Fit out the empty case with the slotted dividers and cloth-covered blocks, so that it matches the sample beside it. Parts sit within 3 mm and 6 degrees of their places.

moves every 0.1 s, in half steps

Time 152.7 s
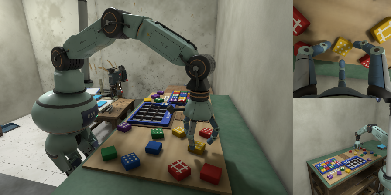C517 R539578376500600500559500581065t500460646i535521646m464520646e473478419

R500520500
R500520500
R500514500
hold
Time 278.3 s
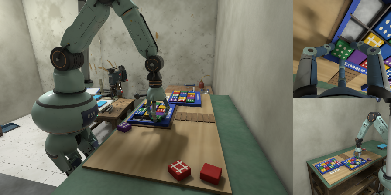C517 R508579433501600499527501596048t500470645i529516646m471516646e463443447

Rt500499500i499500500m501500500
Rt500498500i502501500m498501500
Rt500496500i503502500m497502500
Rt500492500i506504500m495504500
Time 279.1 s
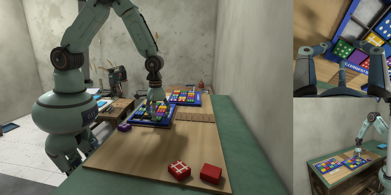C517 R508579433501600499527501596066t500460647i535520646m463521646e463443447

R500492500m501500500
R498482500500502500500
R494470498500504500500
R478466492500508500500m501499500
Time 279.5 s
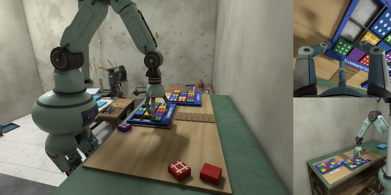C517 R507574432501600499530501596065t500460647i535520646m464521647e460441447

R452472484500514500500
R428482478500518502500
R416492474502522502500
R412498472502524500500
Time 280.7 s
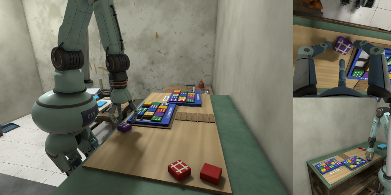C517 R470576420501600500560500580065t500460647i535520646m465520647e445432439

R500502500
hold
hold
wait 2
R502508500
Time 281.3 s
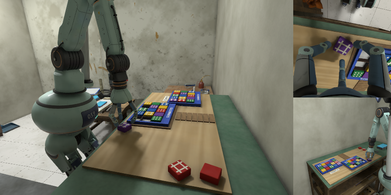C517 R470576420501600500560500580065t500460647i535520646m465520647e445432439

R502516502
R502520502
R500522500
R500518500
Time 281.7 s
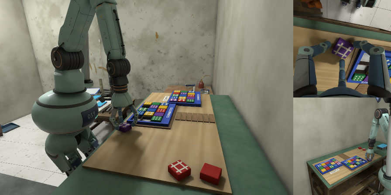C517 R470580420500600500560500580065t500460647i535520646m465520647e448435437

R500512500
R500506500
hold
hold
R500500500t500506500i495497500m505497500
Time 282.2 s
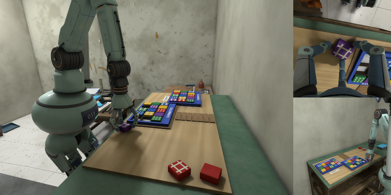C517 R470582420501600500560500580065t500460647i535520646m465520647e450436436

Rt500512500i490494500m510494500
Ri490494500m510494500
Rt500503499i496498499m505497499
Rt500505497i489495496m511494496
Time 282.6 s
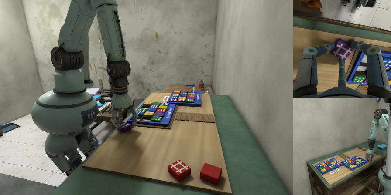C517 R470582420501600500560500580051t500469646i530516647m470516647e450436436

Rt500511495i481490492m519490492
Rt500513495i480490492m520490492
Rm520491492
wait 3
R500492500
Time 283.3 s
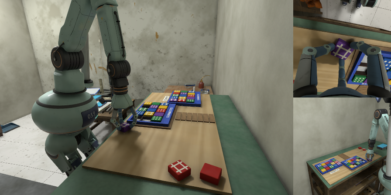C517 R470582420501600500560500580047t500470645i529515646m471515646e450436436

R500482500500498502500
R500462500500496500500
R504446506500492500500
R516448526500484500500
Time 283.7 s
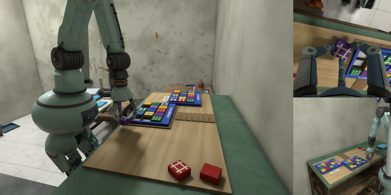C517 R471573421500600500556500583047t500470645i529515646m471515646e444431440

R530460546500476500500
R538476558500472500500
R538494562500472500500
R538512560500474500500
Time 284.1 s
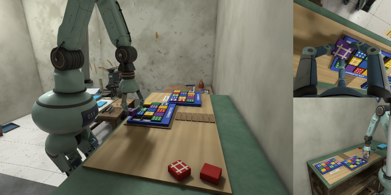C517 R478569434500600499538501592047t500470645i529515646m471515646e443428448

R536524556500474498500
R522530534502482498500
R508532512502492500500
R500522502
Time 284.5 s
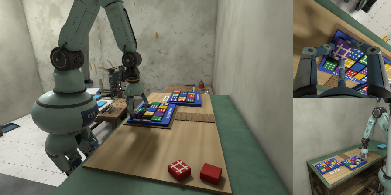C517 R482575440500600500528500596047t500470645i529515646m471515646e450432450

R500510500t500511496i480492492m520492492
hold
hold
hold
hold
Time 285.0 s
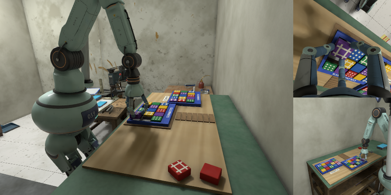C517 R482576440501600500528500596047t500470645i529515646m471515646e451433450

R500500500500498500500
hold
hold
hold
R500502502500500498500
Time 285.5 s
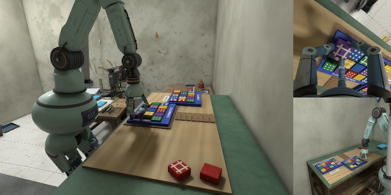C517 R482576440501600500527500596047t500470645i529515646m471515646e451433450

R500506502
R500508500
R500508500502500500500
R500510500
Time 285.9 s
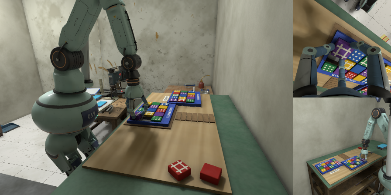C517 R482578440501600501527499596047t500470645i529515646m471515646e452434449

R500510500
R500510500
R500508500t500510497m521493492
hold
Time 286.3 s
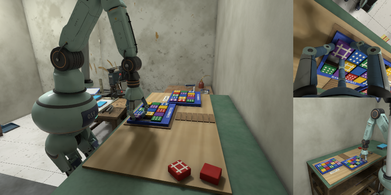C517 R482580440501600501527499596047t500470645i529515646m471515646e454435449

hold
R500500500
hold
Rt500508498i484494495m516494495
Rt500503500i494498499m505498499
Rt500499500i501500500m499500500
Rt500497500i503502500m497502500
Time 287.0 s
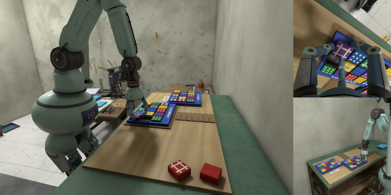C517 R482580440501600501527499596050t500470646i530516646m470516646e454435449

Rt500495500i504502500m496503500
Rt500492500i505504500m495504500
Ri505505500m497503500
Ri505505500
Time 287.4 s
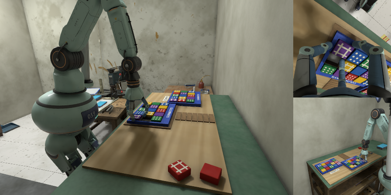C517 R482580440501600501527499596062t500462646i535519646m465519646e454435449

R500498500t500498501i504504501
R500494500i501501501
R500488500i498499500
R504474494500504500500i497498500
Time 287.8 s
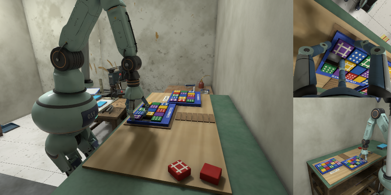C517 R482578440501600501527499596066t500460647i537522647m465520646e453434449

R508462482500508500500
R518466452500512500500
R530480424500518500500
R538492406500522500500
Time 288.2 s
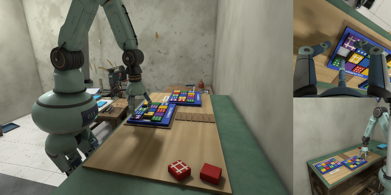C517 R486571430502600501536499593065t500460647i535520647m465520646e449432446

R538498398498522502500
R540500396498522502500
R540502398498522500500
R540502398500522500500
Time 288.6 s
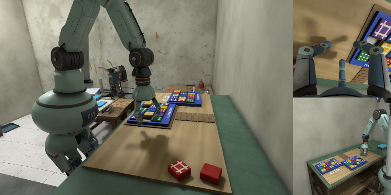C517 R495571408501600500551499586065t500460647i535520647m465520646e452438436

R540500398500522500500
R540500398498522500500
R540500398498524500500
R540500398498524500500
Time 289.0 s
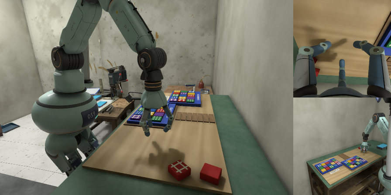C517 R504571386500600501565499576065t500460647i535520647m465520646e456448425

R538502398498522500500
R538502398498522500500
R540502398498522498500
R540504402498522498500
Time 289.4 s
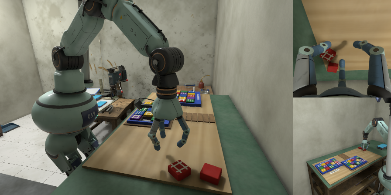C517 R513571364500600500577500563065t500460647i535520647m465520646e460462414

R536508410498520500500
R526518434498514500500
R516524464500508498500
R506518486500504498500
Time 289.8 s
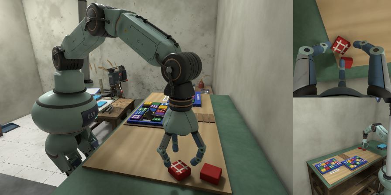C517 R519575350500600501584500554065t500460647i535520647m465520646e463478406

R502508496
hold
R500500500498500500500
hold
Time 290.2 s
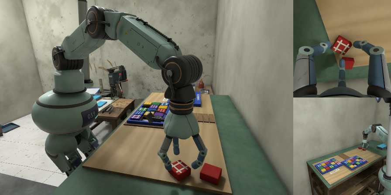C517 R519576349500600500584500554065t500460647i535520647m465520646e463479405

hold
hold
R498504498
R496510496500502500500
R496518498
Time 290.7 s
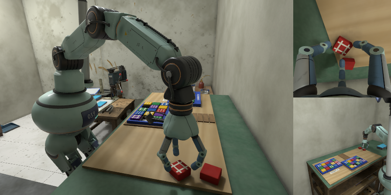C517 R518577349500600500585500553065t500460647i535520647m465520646e463479405

R498522500
R500520500
R500514500
R500506500
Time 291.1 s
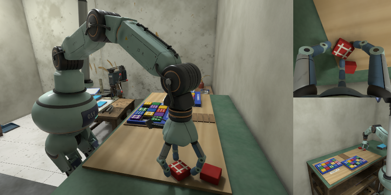C517 R518581348500600500585500553065t500460647i535520647m465520646e463481405

R500502500
hold
hold
R500500502t500512500i490494500m510494500
hold
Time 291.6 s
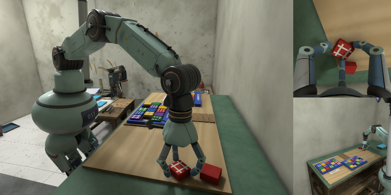C517 R518581349500600500585500553060t500462647i534519647m467519646e463481405

Rt500504500i496498500m504498500
Rt500501498i495497498m505498498
R500502500t500507497i486493495m513493495
R500500500t500514494i479489491m521489491
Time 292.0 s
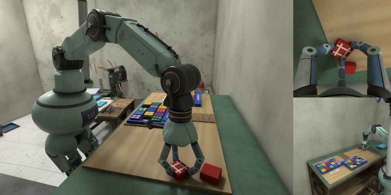C517 R518581349500600500585500553050t500469646i530516646m470516646e463481405

R500492500
R500480500
R500460502500498500500t500512496
R498444510500494500500
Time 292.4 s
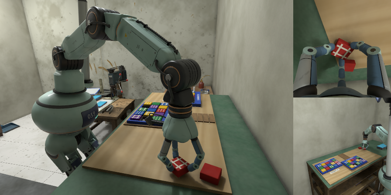C517 R518577349500600500585500553047t500471645i529515646m471515646e463478405

R490446536500488500500
R484460566500482500500
R478480590500480500500
R474492602500478500500
